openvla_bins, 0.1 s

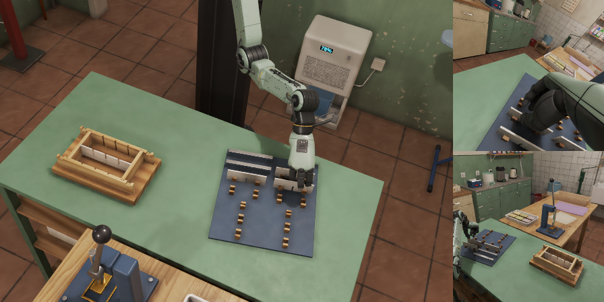R 256 89 1567, 6 65 76, -17 75 -64, 14, tips 20 39 149, 31 72 150, 8 73 150, -13 48 80. Base. Camera 1333, 7 -63 -77

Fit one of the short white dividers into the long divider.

127 131 133 128 128 128 31 128 128 128 128 128 128 128 128 128 128 128 128 128 128 128
